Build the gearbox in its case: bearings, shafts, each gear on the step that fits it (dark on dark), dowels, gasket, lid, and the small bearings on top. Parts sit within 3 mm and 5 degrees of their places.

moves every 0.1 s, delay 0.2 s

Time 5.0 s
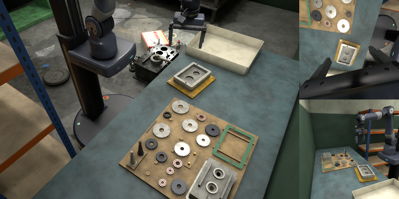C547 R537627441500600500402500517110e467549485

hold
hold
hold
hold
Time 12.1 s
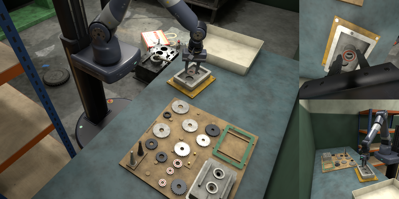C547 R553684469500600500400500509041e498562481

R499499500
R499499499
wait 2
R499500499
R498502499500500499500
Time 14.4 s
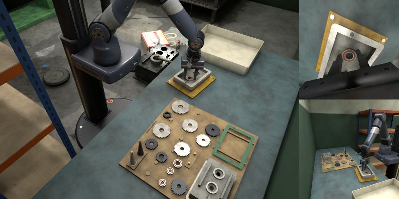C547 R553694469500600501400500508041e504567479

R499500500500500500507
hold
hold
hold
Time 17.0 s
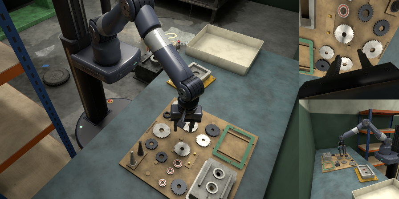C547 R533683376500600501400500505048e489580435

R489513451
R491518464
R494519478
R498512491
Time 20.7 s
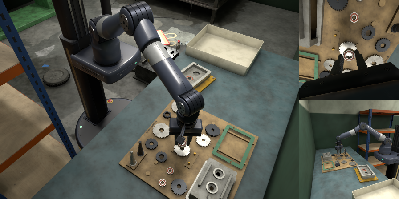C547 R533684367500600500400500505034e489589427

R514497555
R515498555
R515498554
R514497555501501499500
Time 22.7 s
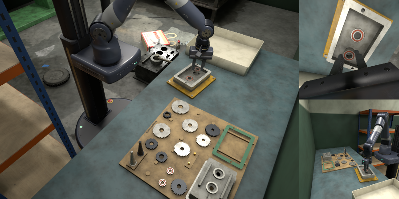C547 R564688480499600500400499507034e506568486

hold
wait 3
R499499498
hold
R498499499
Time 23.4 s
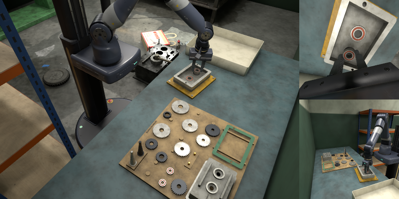C547 R564689480500600500400500507034e507568486

hold
hold
hold
R499501500
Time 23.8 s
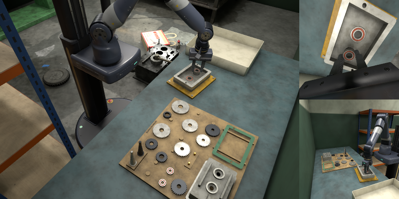C547 R563689480500600500400500507034e507568485

R499503500501501499500
R499504500
R499504500500500500500
R499504500
R499504500
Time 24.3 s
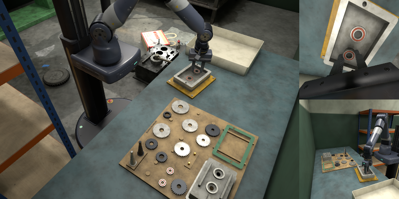C547 R563691480500600501400500508034e507569485

R499504500
R499504500
hold
hold
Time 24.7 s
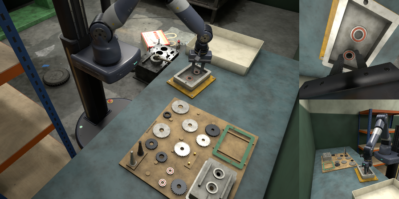C547 R563693480500600501400500508034e509570485

hold
R499495499
R499492499
R499493502499500500500
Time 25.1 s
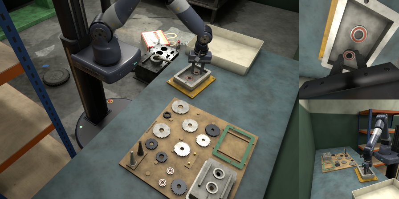C547 R563694480500600501400500508034e509571485

R500496505
hold
hold
R498499500
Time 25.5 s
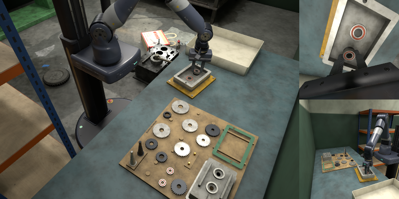C547 R564691481500600500400500508034e508569486

hold
R499499500
R499501500
R499502500
R499503500
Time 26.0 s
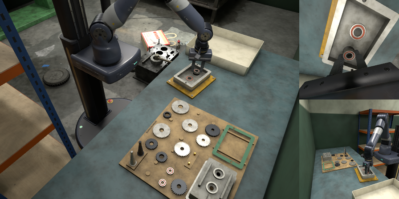C547 R564691482500600500400500508034e508569486

R499503499
hold
R499502500
hold
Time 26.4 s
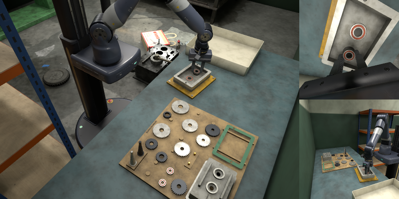C547 R564692481500600500400500508034e508570486

hold
R499498499
R499495498
R498493496
R498493495
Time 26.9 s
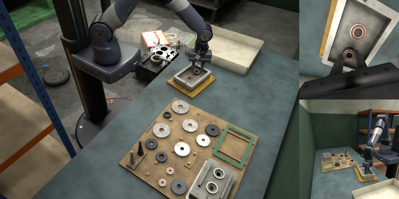C547 R564692481500600500400500508034e508570486

hold
hold
hold
R499500500499500500500
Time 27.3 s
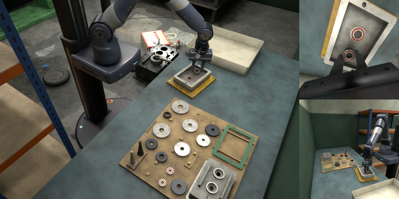C547 R563690480500600500400500508034e507569485

R499501500497500501500
R499503500
R499504500499500501500
R498504500
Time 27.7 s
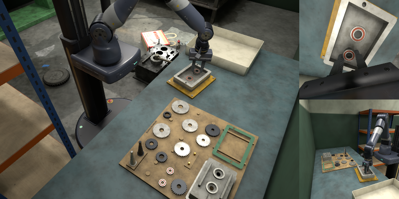C547 R563690480499600498400499508034e507569486

R498503500
R499503500
R499504499
R499503499
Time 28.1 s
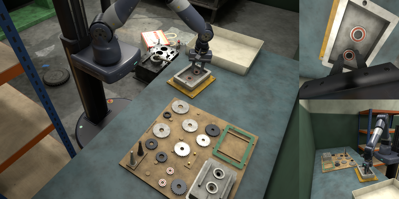C547 R563692480498600497400498508034e509570486

hold
hold
R499500500500500500510
R499500500500500500507
hold
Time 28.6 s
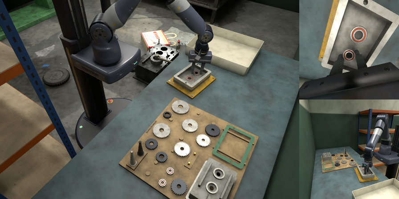C547 R563694480498600497400498508034e509571486

hold
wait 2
R499499500506500499500
R499499501513500499500
R499498501517500499500
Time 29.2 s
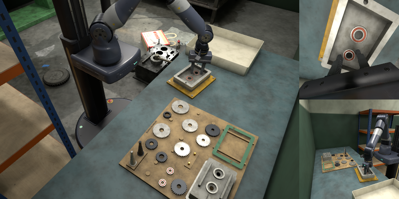C547 R563694480498600497400498508041e509571486

R500498501516500498500
R500498500510500499500
hold
hold
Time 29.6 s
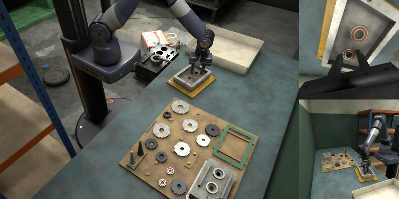C547 R563693481500598520400498508041e509572479

R498499500500500499460
hold
R499499500
hold
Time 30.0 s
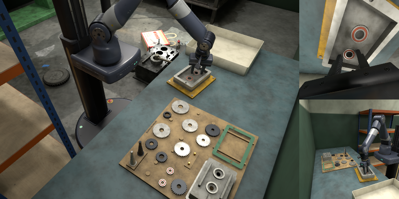C547 R564693481500598521400498508038e509572479

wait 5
R500500501
hold
hold
R500498500499500500500
R500496500496500500500
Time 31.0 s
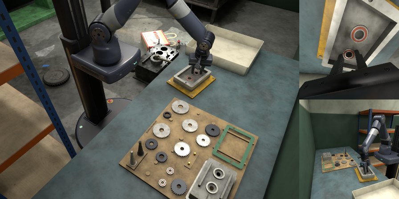C547 R563693481500598521400498508034e509572479

R500495500492500500500
R500495500489500500500
R500495500487500500500
R499495499487500500500
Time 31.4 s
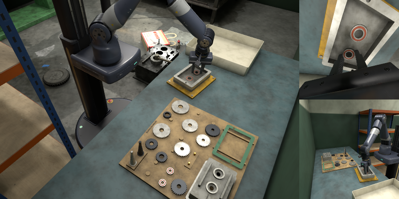C547 R563692481499599513400498508034e509571481

R498496499492500500500
hold
hold
hold
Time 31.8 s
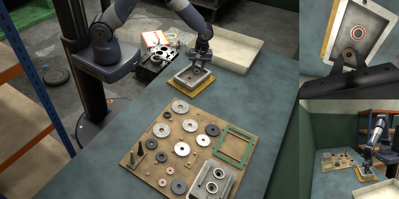C547 R564691481499600499400499508034e508569486

hold
hold
R498500500
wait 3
R499499499502500499500
R499499500503500498500
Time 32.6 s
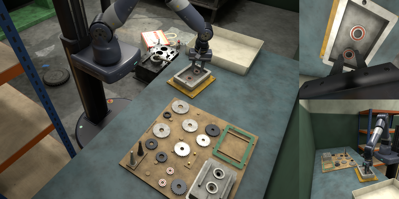C547 R563691481499600499400499508034e508569486

hold
R499499500
hold
hold
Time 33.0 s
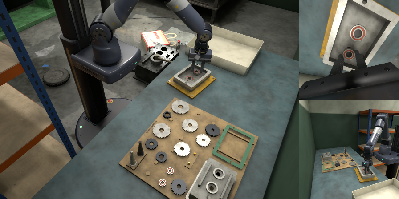C547 R563691481501600501400501508034e507569485

R499500500
R499502500
R499503500
R499504499
R499504499
R499503499
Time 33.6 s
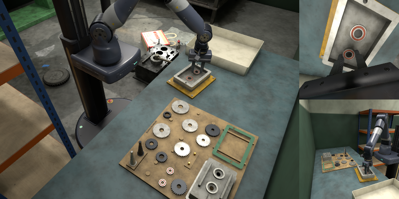C547 R563692481501600501400501508034e508570485

R499502499
hold
hold
hold
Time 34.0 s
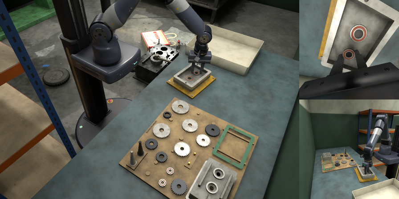C547 R563694481501600502400501508034e509570485

R499499499500500500510
R499499499500500500507
hold
hold
hold
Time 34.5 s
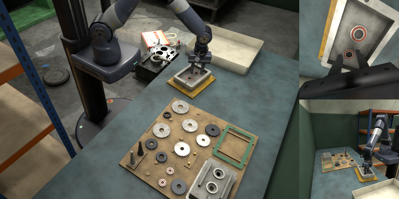C547 R563694481500600502400500508041e509571485

hold
R498489499
R495478495
R487474481
R479476468
R474480459
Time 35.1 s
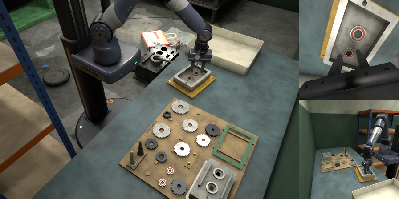C547 R563689480501600502400501508041e506568485

R472485455500500500497
R471489454
R471491454499499501500
R471492454
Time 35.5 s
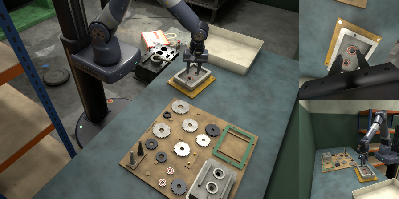C547 R552680461501600502400501508038e494560476

R472492454
R471492454
R471492455500500500497
R471492455
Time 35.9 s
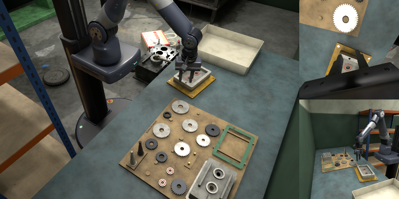C547 R541677444500600502400500507038e488558469

R471492454
R472492454499499501500
R471492454
R472493454
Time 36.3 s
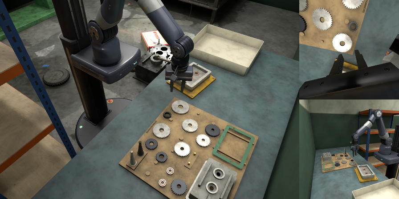C547 R528674422501600502400500507035e480557459

R471493454499500500497
R471492454
R471492455
R472493455
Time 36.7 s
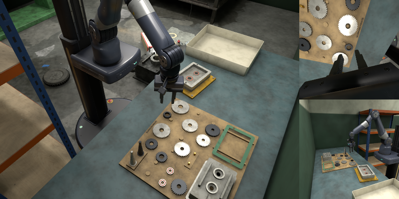C547 R516671402500600502400500506032e474559451

R472493455
R472492455
R471492454499499501500
R472494456499499501497
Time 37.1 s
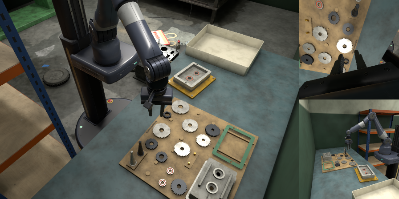C547 R504668382500600502400500506032e469563442

R472496456
R472499456
R473504458
R480511468
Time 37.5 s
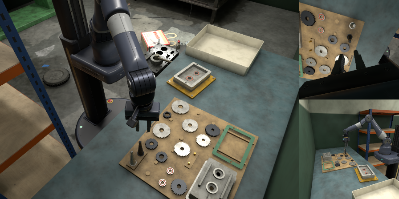C547 R492665362500600501400500505029e465570431

R489515482
R496510493
R498503499
hold
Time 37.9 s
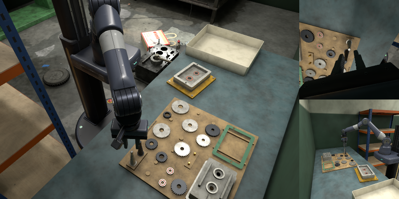C547 R485670350500600501400500505029e463578424

hold
hold
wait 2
R501499502
hold
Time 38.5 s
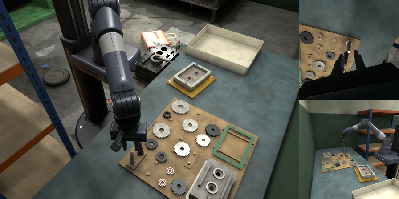C547 R485671350500600501400500505029e463577424

hold
hold
R499506501
R499513501
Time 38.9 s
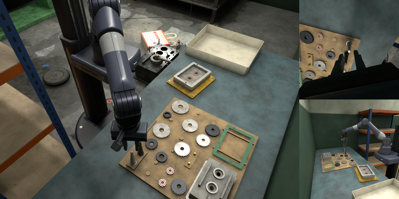C547 R485670350500600501400500505029e463577424

R499517500
R499517500
R499516501
R500514501
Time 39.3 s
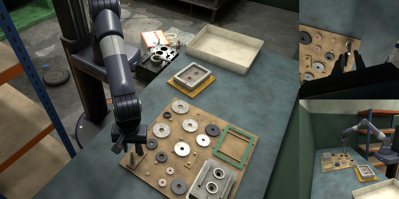C547 R485675350500600501400500505029e464579423

R500508501
hold
hold
R499499501500500500471
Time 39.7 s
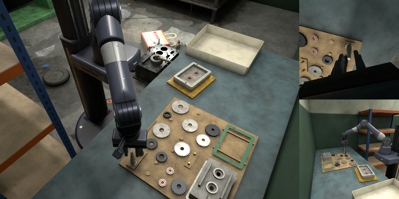C547 R485681350500600501400500505029e464581421

hold
hold
R500499501
hold
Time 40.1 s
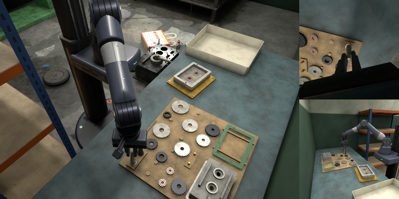C547 R485681350500600501400500505011e464581421

hold
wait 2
R500489501
R499478503
R495472514
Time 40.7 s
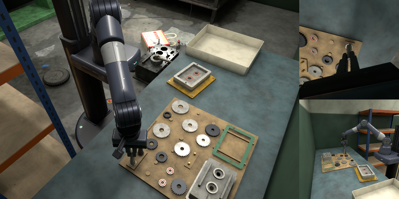C547 R485681350499600501400499505009e464581421

R491473528
R487479540
R486488548
R491493553
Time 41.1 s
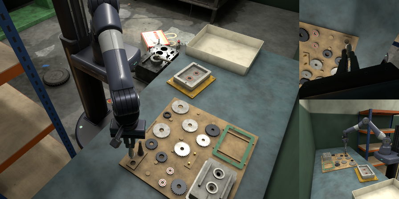C547 R483671356500600501400500505009e462573427

R500495553
R510496552
R518497550
R524497547500501500500
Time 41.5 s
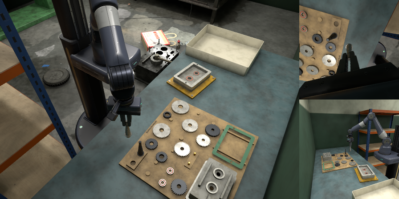C547 R479668377500600500400500505009e459559442

R527497546
R530496545
R532496543
R534496542
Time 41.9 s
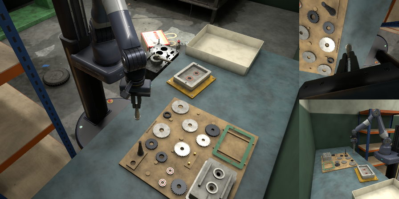C547 R490667401499600500400499506009e462552458

R535497541
R535497540501501499500
R537497540
R537497540
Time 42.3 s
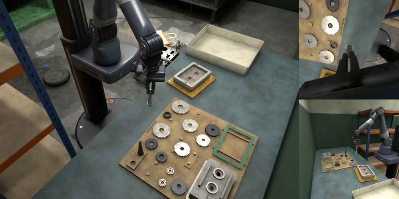C547 R503666417499600500400499506009e465550465

R537497539
R537496538
R538496539
R537497539
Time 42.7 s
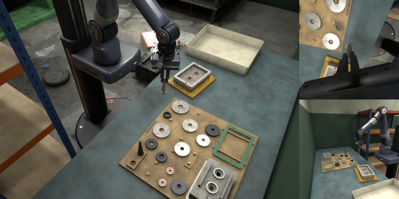C547 R520665436499600500400499507009e471549474

R537498538500501500500
R537499537
R538501538
R536505537
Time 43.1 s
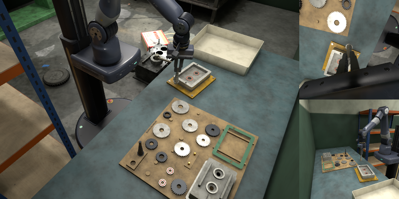C547 R534664451499600500400499507009e476550477

R533510534
R523516524
R512518512
R504511503
